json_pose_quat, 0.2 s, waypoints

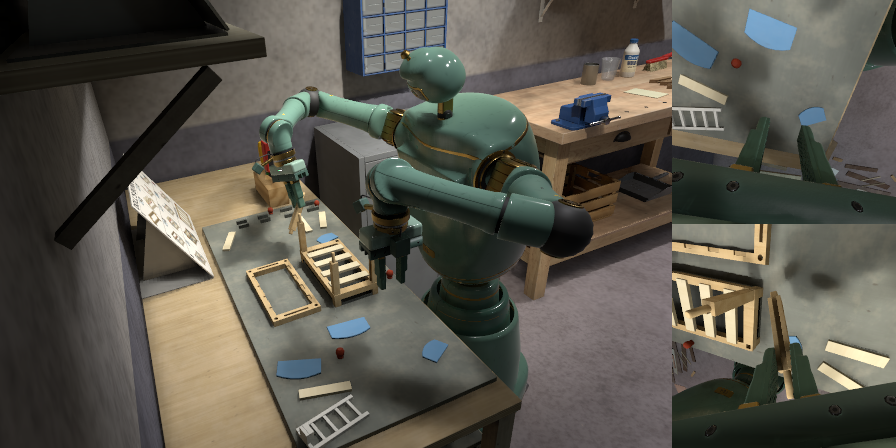R 468 -205 147, -10 28 -96, 35 -89 -30, 15. L 461 309 198, 1 0 -100, -100 0 -1, 32. Base. Camera 852 991 763, -33 -81 -48, -91 41 -7
{"right": {"position": [0.468, -0.205, 0.147], "rotation": [0.147, -0.971, -0.184, 0.025], "gripper": 0.015}, "left": {"position": [0.461, 0.309, 0.198], "rotation": [0.004, -0.706, 0.708, -0.002], "gripper": 0.032}, "base": [0.000, 0.000, 0.000]}

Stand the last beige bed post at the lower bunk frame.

{"right": {"position": [0.447, -0.174, 0.152], "rotation": [0.109, -0.974, -0.119, 0.158], "gripper": 0.000}, "left": {"position": [0.462, 0.309, 0.198], "rotation": [0.003, -0.706, 0.708, -0.002]}}
